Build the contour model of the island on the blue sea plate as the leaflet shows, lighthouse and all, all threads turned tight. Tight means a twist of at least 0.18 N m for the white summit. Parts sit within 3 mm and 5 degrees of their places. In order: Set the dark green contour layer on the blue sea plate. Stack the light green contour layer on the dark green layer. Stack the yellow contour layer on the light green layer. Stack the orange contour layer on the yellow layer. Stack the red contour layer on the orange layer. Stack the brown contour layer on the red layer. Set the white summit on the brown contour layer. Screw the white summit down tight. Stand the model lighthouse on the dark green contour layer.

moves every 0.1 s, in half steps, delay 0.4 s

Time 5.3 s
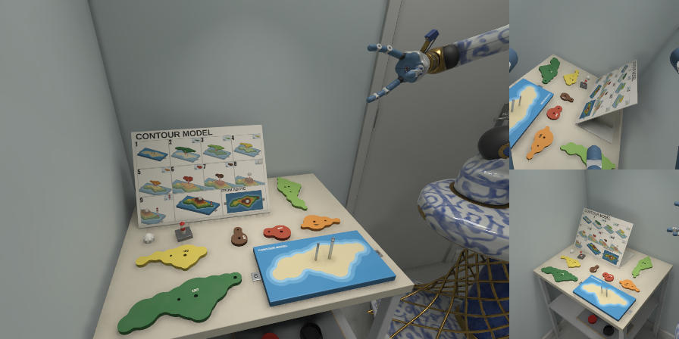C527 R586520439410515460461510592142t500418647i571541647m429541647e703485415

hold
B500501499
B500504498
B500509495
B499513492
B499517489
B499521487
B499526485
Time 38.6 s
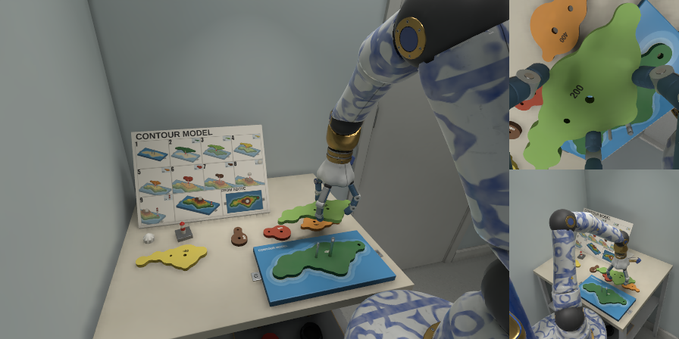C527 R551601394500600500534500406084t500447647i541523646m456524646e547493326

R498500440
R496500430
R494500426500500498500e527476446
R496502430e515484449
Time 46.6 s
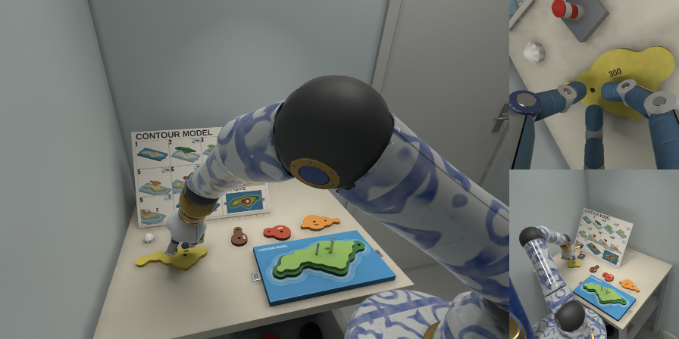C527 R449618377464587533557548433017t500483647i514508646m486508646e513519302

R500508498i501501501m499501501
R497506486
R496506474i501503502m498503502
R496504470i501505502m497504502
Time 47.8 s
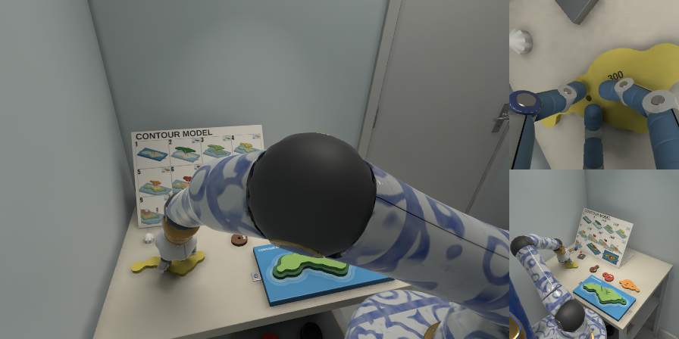C527 R446623372468587538557550435016t500483647i514506646m487507645e509525294

R502464500502488492500t500492500i509506501m490506501
R504472502503478486500t500487500i512503499m490503499
R504482502503464478500t500484500i514503499m489504498
R506488502502452472500t500483500i515505499m487505499
R506492502502446470500t500482500i516507500m485508500
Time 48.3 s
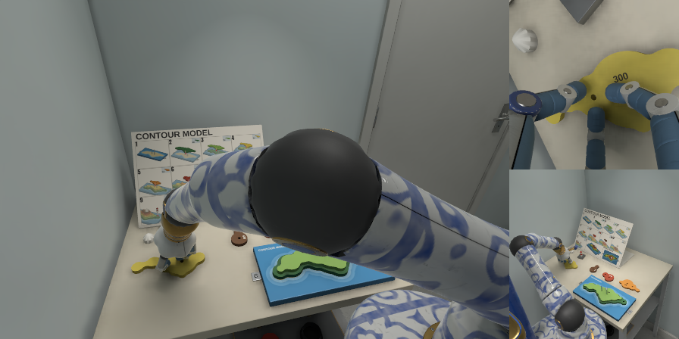C527 R446619372468587537559549436027t500482647i516515648m481514648e511523293

R506496504502444470500t500482500i516508500m484509500
R506498502500442472500
R508500502500442472500
R508502502498440474500
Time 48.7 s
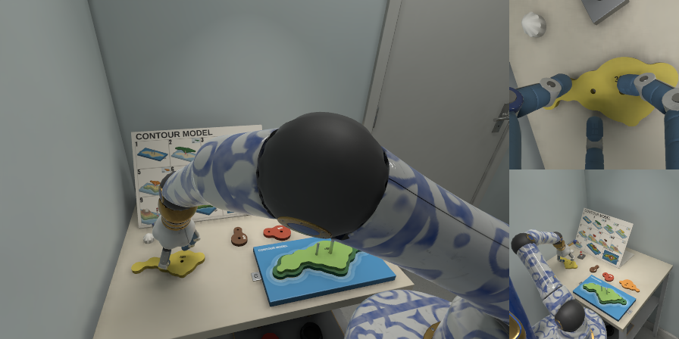C527 R447615372474591531582538457059t500462647i532519647m468519647e511521298

R506506502495440476500
R506510502493440480500
R506512502493440480500e494520536
R506514502491440481500
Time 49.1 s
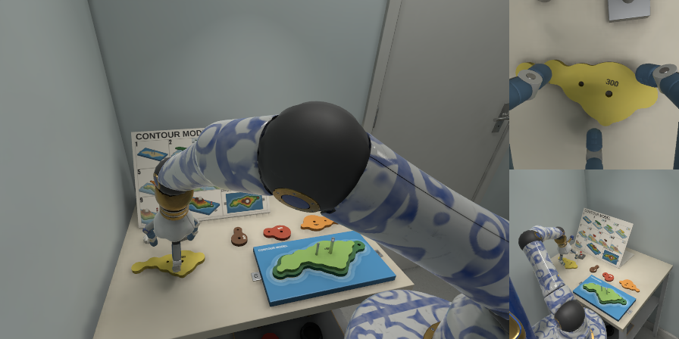C527 R449616372483596521598518497089t500447647i545526647m455526647e511522306

R506516502491440483500
R506518502491446487500
R506516500491454489500
R504512500492466492500
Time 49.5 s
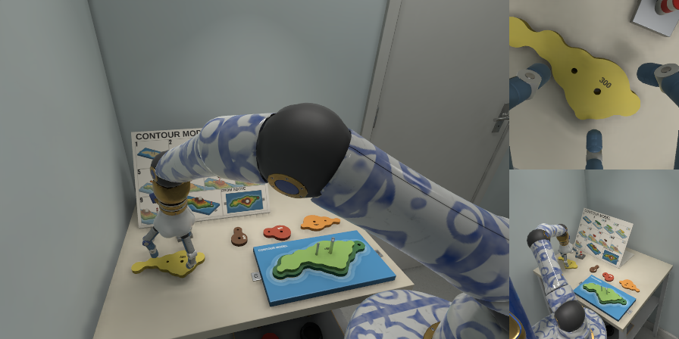C527 R451618372492599511592503540090t500447647i546526647m454527647e510525314

R502506502494478496500
hold
R502502500
R500500498500500500500
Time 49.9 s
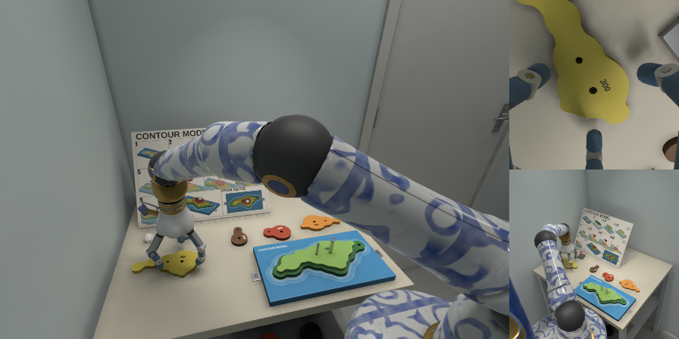C527 R452622372499600502571499571090t500447647i546526647m454527647e510530321

hold
R500500500
R500508498500502500500
R500516496500504500500
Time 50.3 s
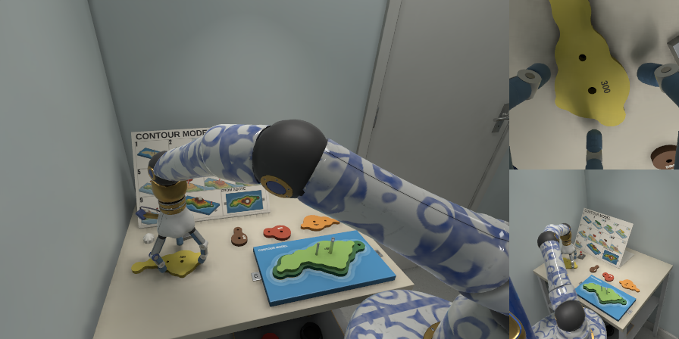C527 R452622372501600500566500575090t500447647i546526647m454527647e510530322

R500520496
R500518498
R500510500
hold
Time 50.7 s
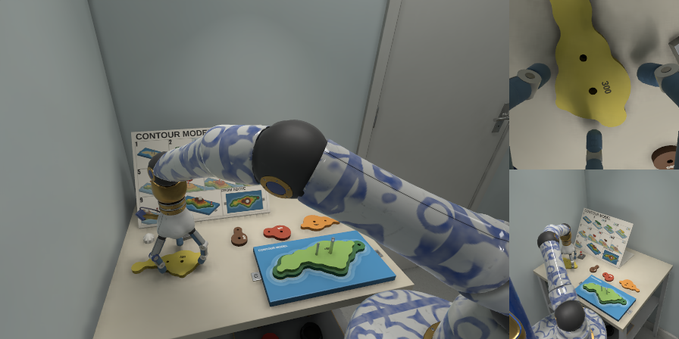C527 R452623372501600500566500575090t500447647i546526647m454527647e510531322

Rt500502500i498499500m502499500
Rt500504500i496498500m504498500
Rt500504500
Rt500505500i496498500m504498500
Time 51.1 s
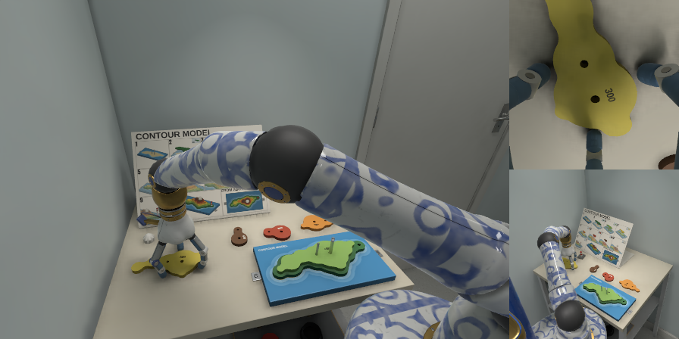C527 R452626372501600500567499574090t500447647i545526647m454527647e509532322

Rt500505500i496498500m504497500
Rt500505500i496498500m504497500
Rt500505500i496498500m504497500
Rt500505500i496498500m504498500
Rt500500499i499500500m504498500
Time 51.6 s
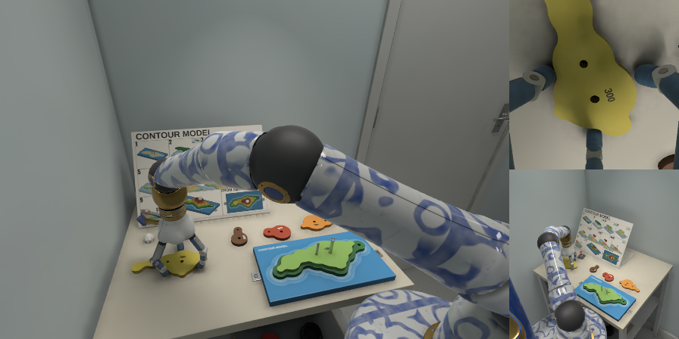C527 R452626372501600500567499574081t500453647i543524647m457525647e509532322

Rt500507498i490494498m510495498
Rt500515496i480488495m519489495
Rt500522494i472484492m526485492
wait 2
R502480500t500520495
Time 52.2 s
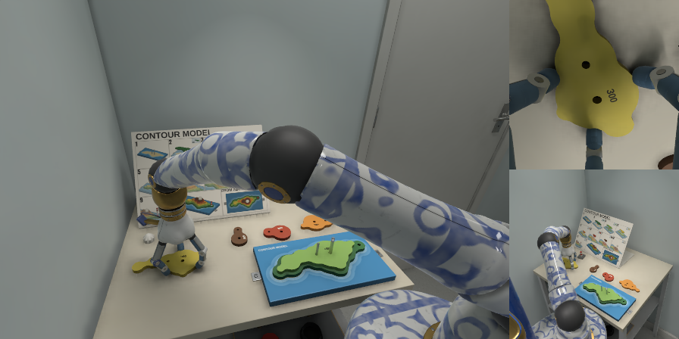C527 R452626372501600500567499574073t500458646i540523646m461522646e509532322

R508462500
R532454500
R558456501500498500500
R586454503
R604454502500496500500
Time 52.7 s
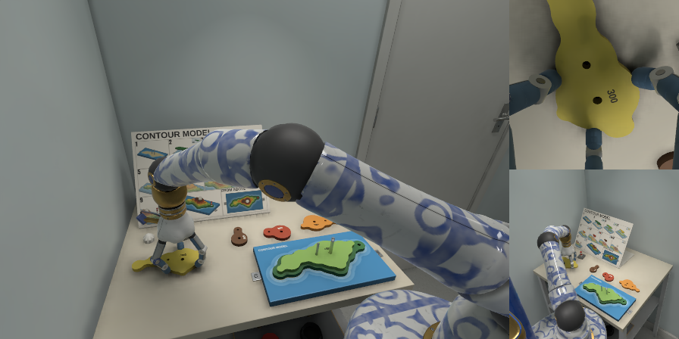C527 R453622372501600500567500574073t500458646i540523646m461522646e510530322

R616454503e559418480
R618458503500496498500
R618462503
R622462503498496498500i474483492m526487493
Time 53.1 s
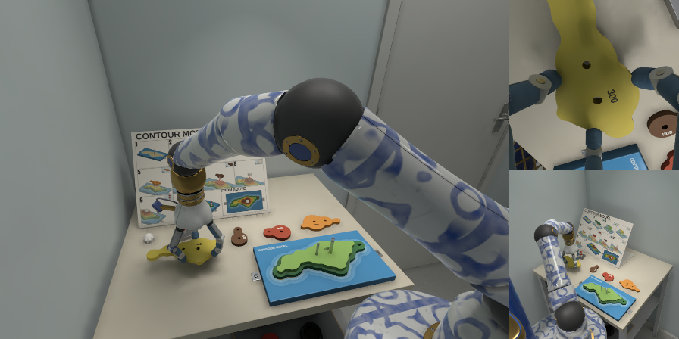C527 R469613372500600500566500575073t500458646i540524646m461522646e519513318

R622466503
R622472503500496498500
R624478503
R624484503500496498500
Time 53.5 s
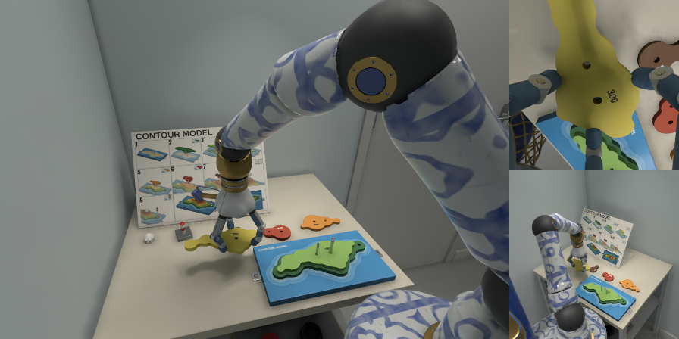C527 R495605372499600500564500577072t500458646i540523646m461522646e534498315

R626490506
R622496503500496496500
R610500503
R590506503498498498500
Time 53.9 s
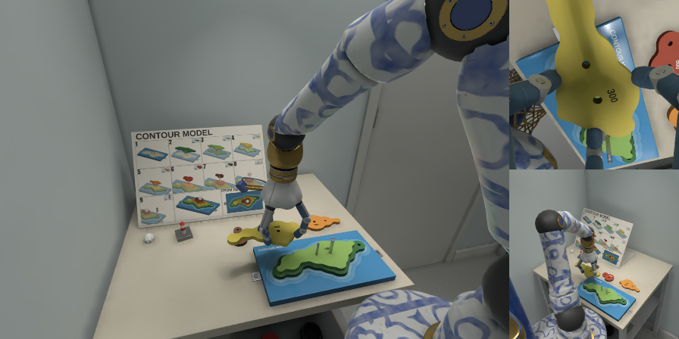C527 R521600372499600500562500579072t500458646i540523646m462522646e551488314

R564512504
R536514504
R516510501
Ri473485492m525487493
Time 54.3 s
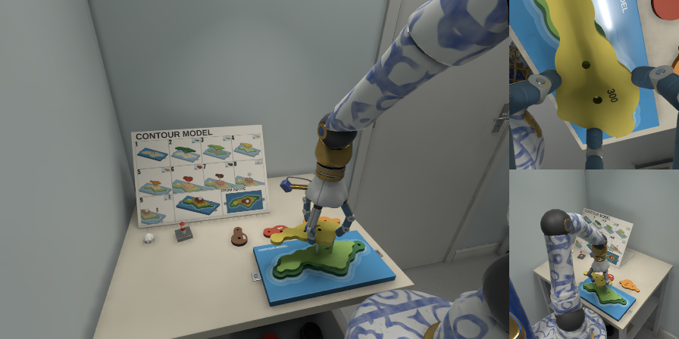C527 R543600371500600500560501580072t500458646i540523646m462522646e564484314

hold
hold
R498502502502500500500
R498506502
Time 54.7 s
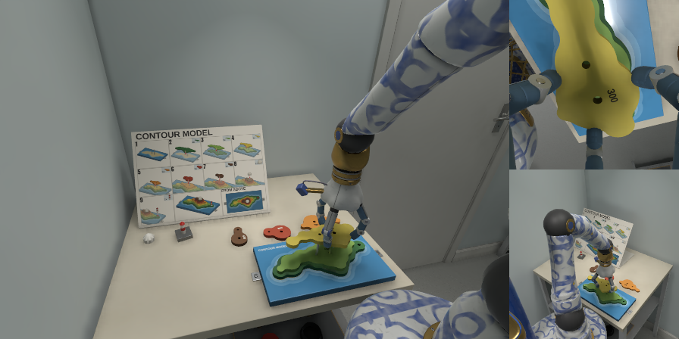C527 R548603372500600499560501580072t500458646i540523646m462522646e564484315

R500510500
R500512500
R500512500
R500512500
R500512500
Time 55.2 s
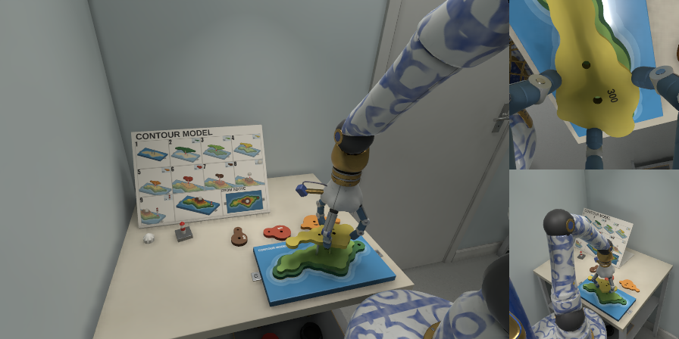C527 R548604372500600500560500580072t500458646i540523646m462522646e563484315

R500512500
hold
R500506500
hold
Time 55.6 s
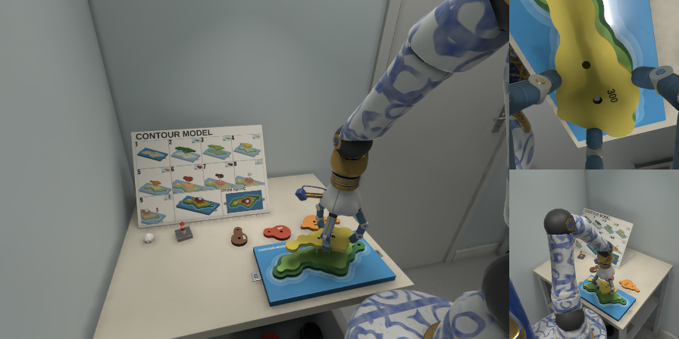C527 R548606372500600500560500580072t500458646i540523646m462522646e561485317

hold
R500504500
R500502498
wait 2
R502500498
R502500498
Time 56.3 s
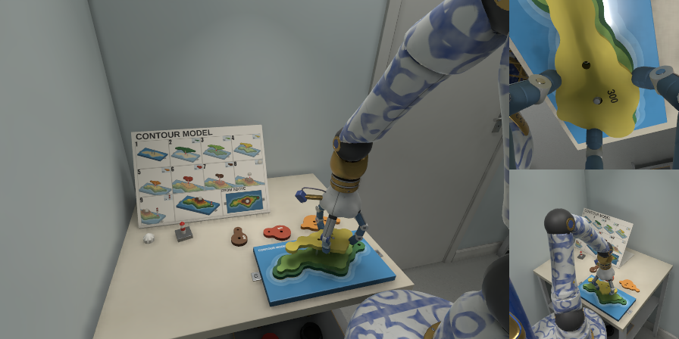C527 R548607372500600500560500580072t500458646i540523646m462522646e561485317

R500502500
hold
hold
hold
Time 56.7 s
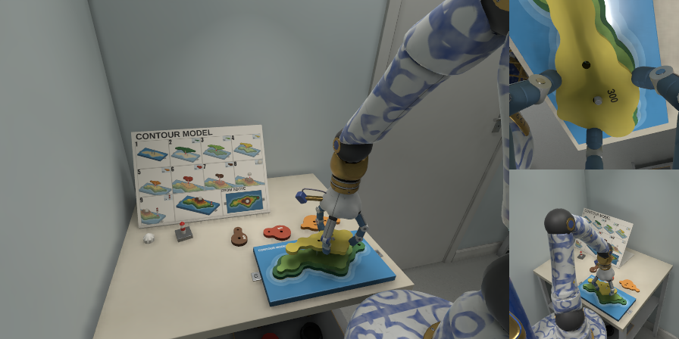C527 R548607371500600500560500580072t500458646i540523646m462522646e561485317

R500514500e482508505
R500528500
R500536500
R502536500
R502528500
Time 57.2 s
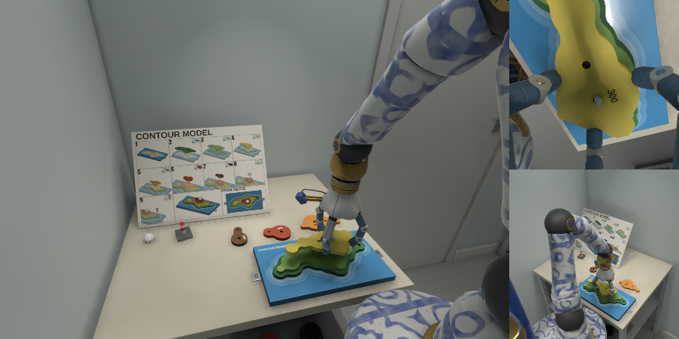C527 R548608372500600500560500580072t500458646i540523646m462522646e559486318

R500518500t500515497i480488495m519490495
R500508500t500505499i493496499m507497499
Rt500499500i500501500m499500500
R500504500500500500500t500499500i501501500m499501500
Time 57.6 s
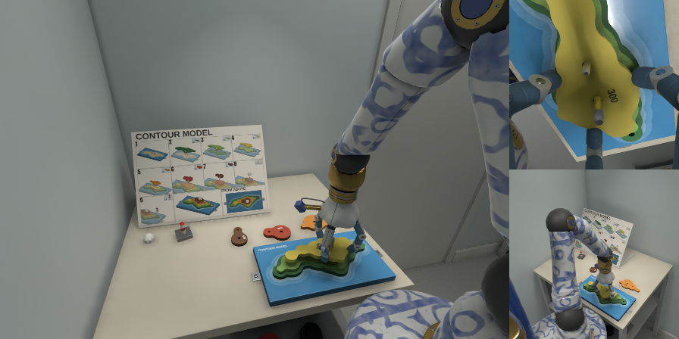C527 R548616372500600500560500580072t500458646i540523646m462522646e554489322

Rt500499500i501501500m498501500
Rt500498500i501501500m497502501
Rt500493500i504503500m494504501
Rt500492500i505503500m492504501
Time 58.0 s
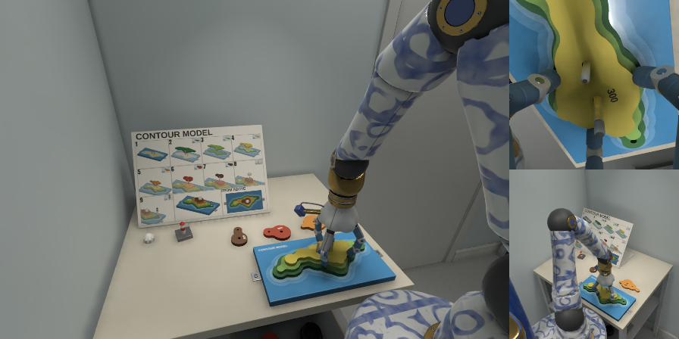C527 R548617372500600500560500580075t500456646i542524646m461523646e553489322

Rt500495500i503502500m491505501
Ri500500501m490505502
Ri498499501m498501501
Ri498499500m502499500
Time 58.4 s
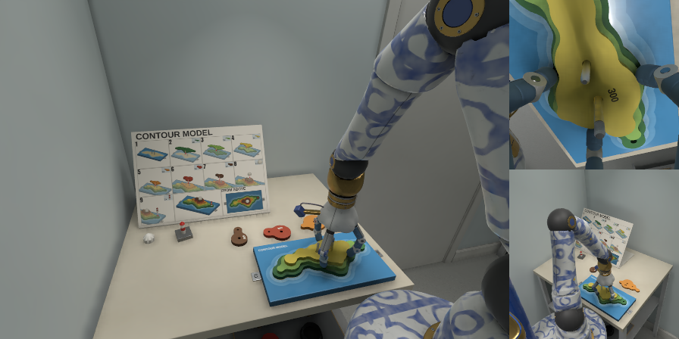C527 R548617372501600500560499580083t500450646i546526646m460523645e553489322

hold
hold
Rm501499500
R500496500
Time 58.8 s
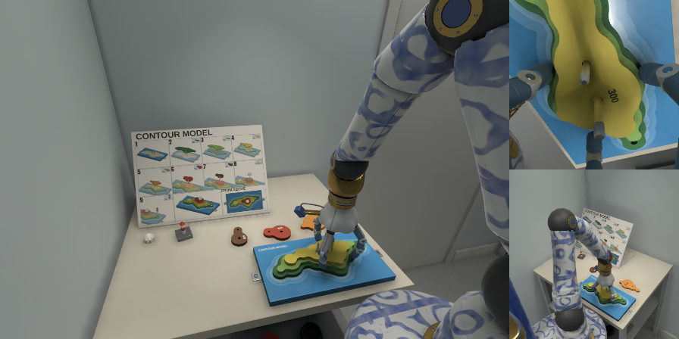C527 R548617372500600500560500580090t500449646i546527647m453527647e553489323

R500478500
R500456502t500503500i497498500m502499500
R500438506502504500500t500502500m503499500
R501432512506512502500t500509500i489494499m511494499
R500448526512524505500t500503500i497498500m503498500
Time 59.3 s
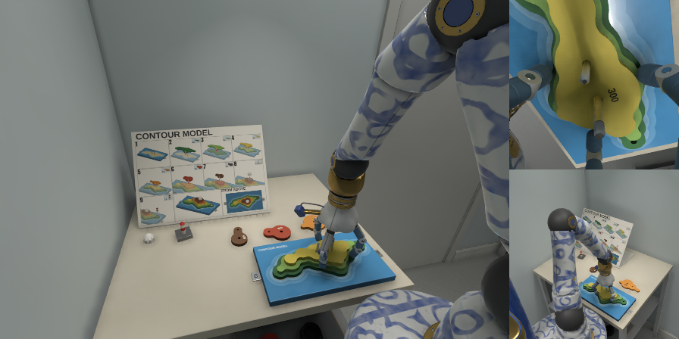C527 R548615372500600500560500580088t500449646i545526646m455526647e554488321

R501470542519534509500t500508499i490494499m509494499
R499488556523544513500t500498500i503501500m498501500
R500500562527550518500i503502501
R500508566529552522500i505503501
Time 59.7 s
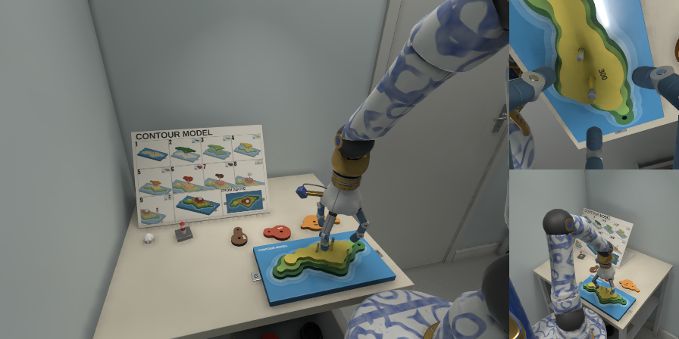C527 R548603374498600505567497574073t500455646i538522646m462522646e563484314

R500512564527552526500
R502514560525546526500
R503516556523540525500
R501516544517532523500
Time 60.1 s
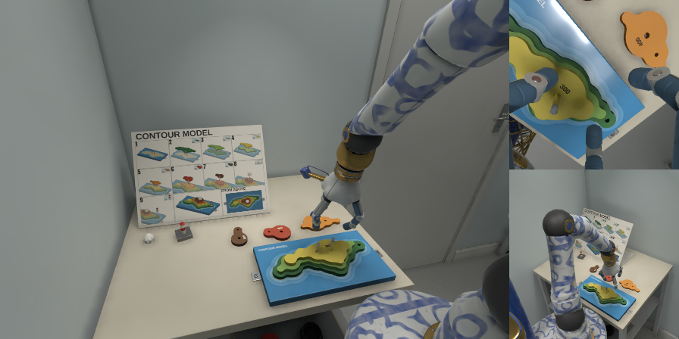C527 R548602388492596525589496546076t500454646i540523647m461523646e564484315

R502512528511522515500
R505508514508514508500
R506510508504510506500e560504536
R501504514506510508500e570506538
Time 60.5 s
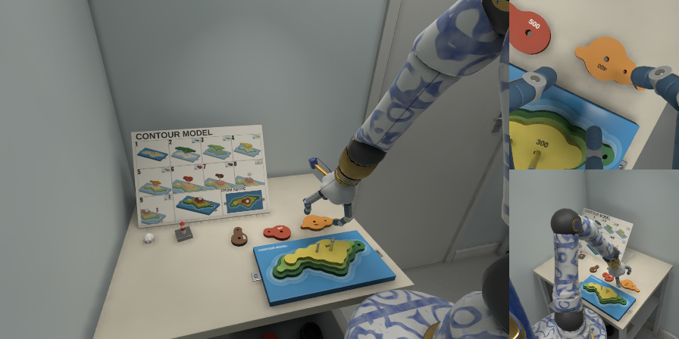C527 R548605400485589543598508518077t500453646i540523647m460523646e567485323

R499500518505510510500e560508534
R497500516505510510500e544510527
R497504516505510510500e536512528
R499506518507510510500e536516530
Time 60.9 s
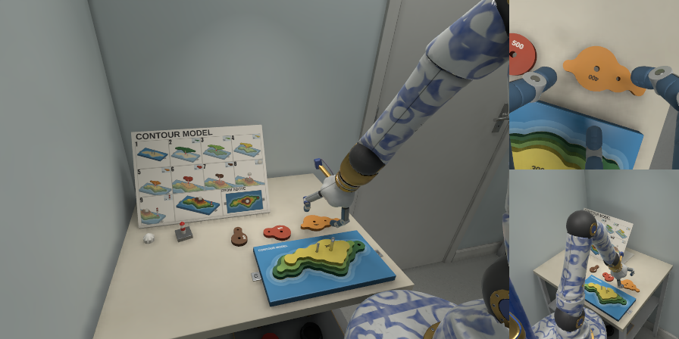C527 R549608403485586548599512509077t500453646i540523647m460523646e578486331

R499506514506508508500
R498502506
hold
hold
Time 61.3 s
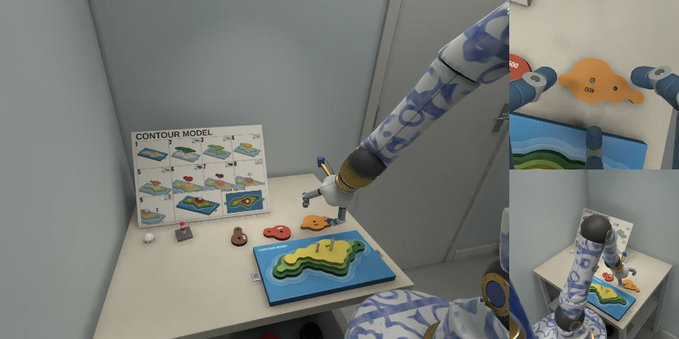C527 R549608406483584552598518502077t500453646i540523647m460523646e585488335

R502506502492500498500
R504516500482500493500
R494516508482500495500e409498488
R487510513486498499500e393504484
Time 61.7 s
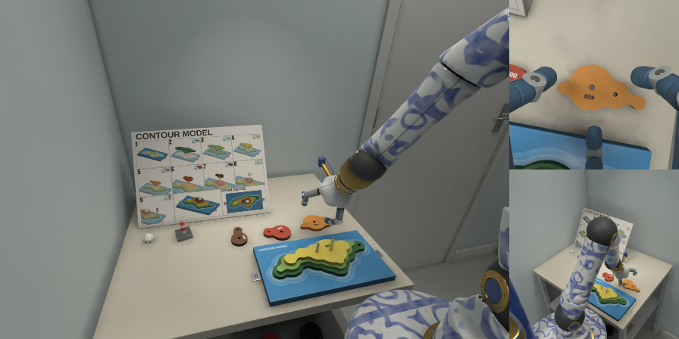C527 R548609408482582554598521500077t500453646i540523647m460523646e588489338

R494504508486500497500e395508478
R502504502486500493500
R504506502487502491500
R504510506486502493500
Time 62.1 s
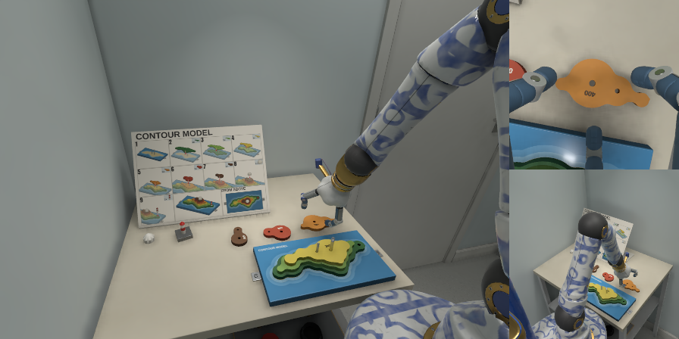C527 R547612409484588544598519499077t500453646i540523647m460523646e572490337

R500510506486500493500
R500510506488500495500
R500510506486500495500
R497518510474500492500
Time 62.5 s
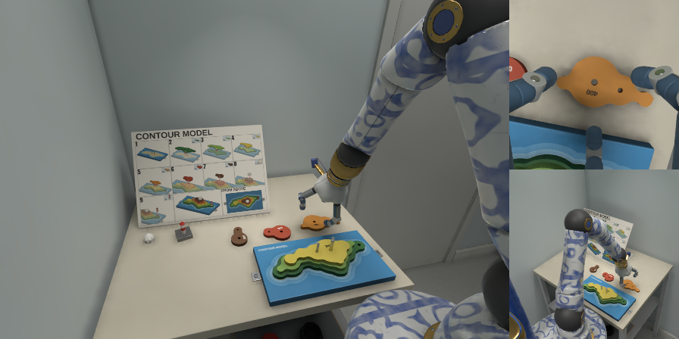C527 R548613410488593535599514496077t500453646i540523647m460523646e558492335

R495530516461498486500
R495538516461500486500
R497540510471500488500
R500536504484500495500
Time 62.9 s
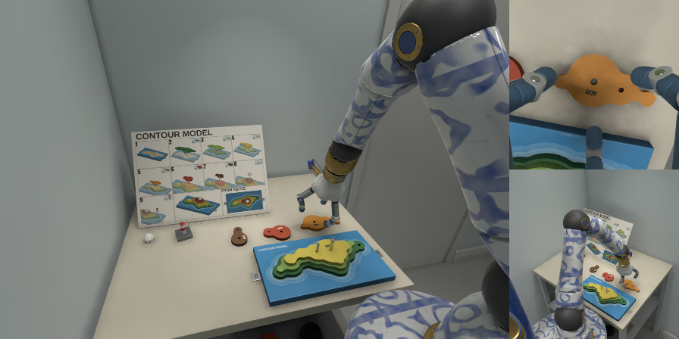C527 R548616411492597522599509495077t500453646i540523647m460523646e550498338

R500530502t500501501i499500500m501500501
R500520500t500505501i496498500m504498501
R500508500500500500500t500505500
Rt500505500i496497500m504497500
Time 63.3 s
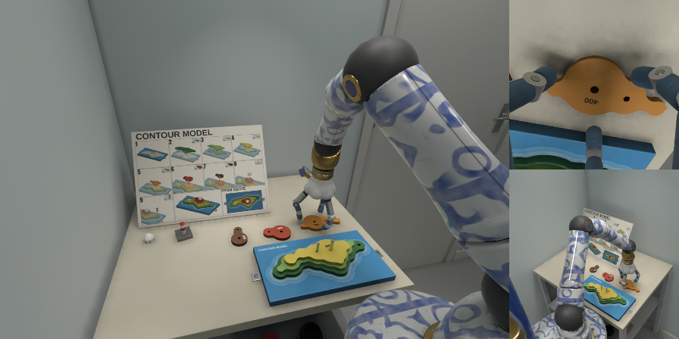C527 R547624412500600500600500494077t500453646i540523647m460523646e541510349

Rt500506500i496497500m504497500
Ri496497500m505497500
Rt500506500i496497500
Rt500501500i496497500m505498500
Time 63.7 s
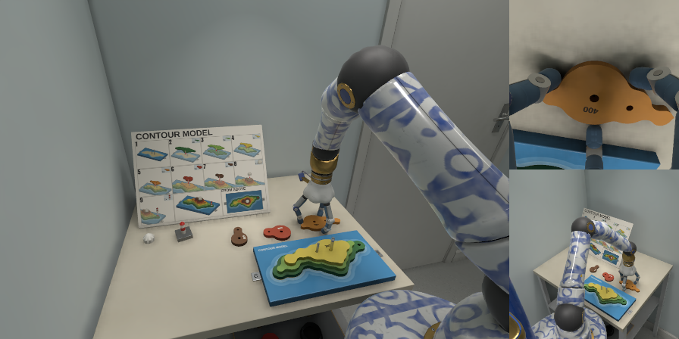C527 R547626412500600499600500494072t500458647i539523647m461522647e541511350

Rt500506499i494496499m507496499
Rt500513496i484491496m517490495
Rt500521493i475486491m525485491
Rt500520493i473485491m526485491
Ri474485491m526485490
hold
Rm525485491
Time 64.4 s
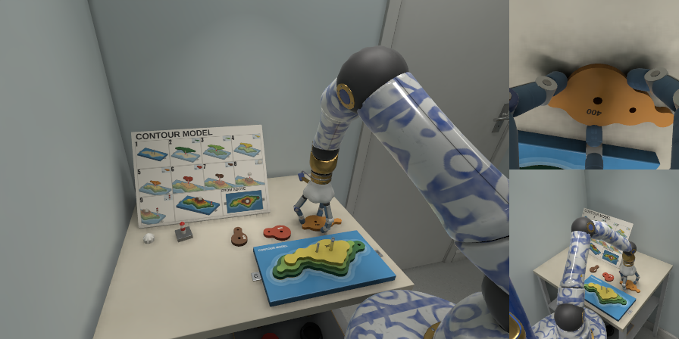C527 R547626412500600499600500494062t500465646i536521646m465521646e541512350

hold
R500488498
R500468498500498500500
R502460496500490500500
R501466490500478502500
R501474484500464500500
R501474478500450500500
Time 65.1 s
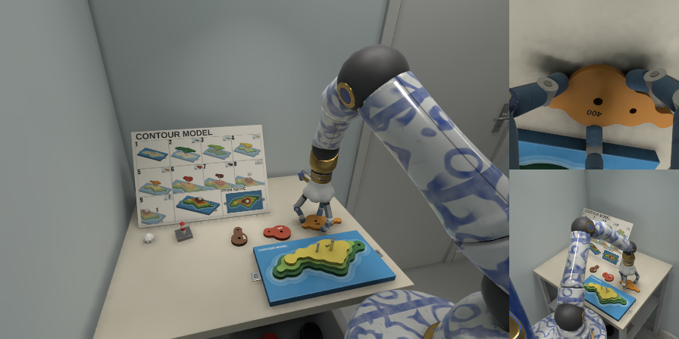C527 R547625412500600499600500494062t500465646i536521646m465520646e541511349

R502474474500442500500
R504472472500438500500
R504474472500436500500
R502474472500438500500
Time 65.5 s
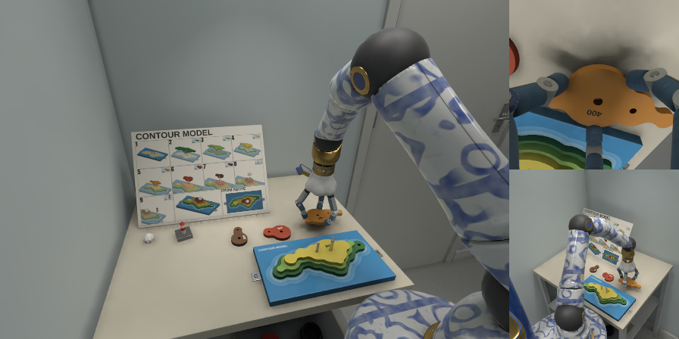C527 R547618410500600500599500514062t500465646i536521646m465520646e544506346

R502474472500438500500
R502476472500436500500
R502478472500436500500i474487491
R504478474500438500500
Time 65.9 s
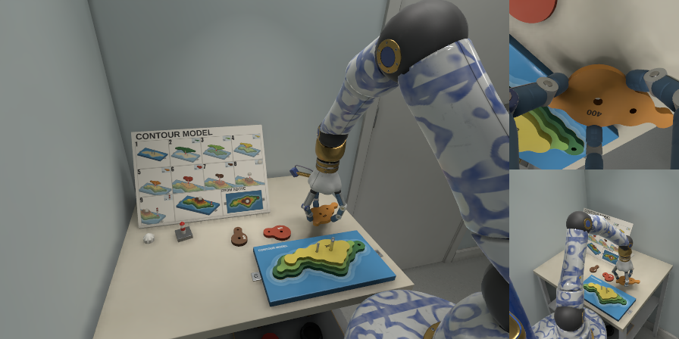C527 R548611403500600500579500562062t500465646i536521646m465520646e551497340

R504478472500438500500
R502480472498438500500
R502482472498438500500
R504484472500436498500
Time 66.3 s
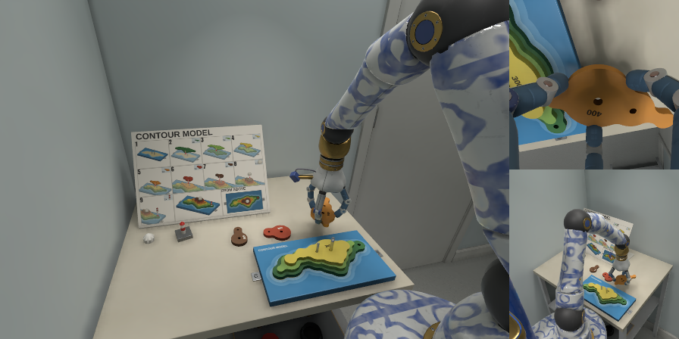C527 R548607397500600501542500591062t500465646i535521646m465520646e558492334

R502484472500436500500
R502486472500436500500
R502488472500438500500
R504490472500438500500m526486490
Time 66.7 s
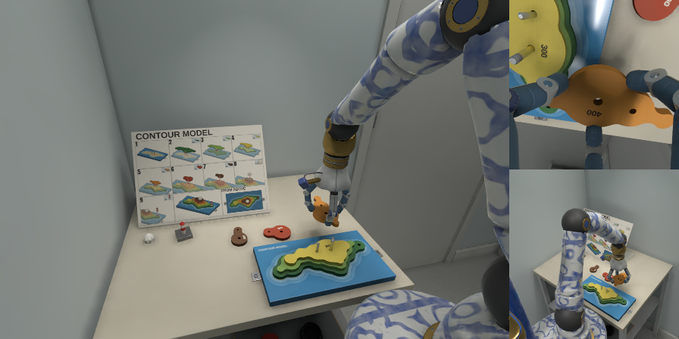C527 R549603391500600500496500600062t500465646i535521646m465520646e563488330

R502494472500438500500
R502496472500436498500
R502498472500438498500
R504498472500436500500
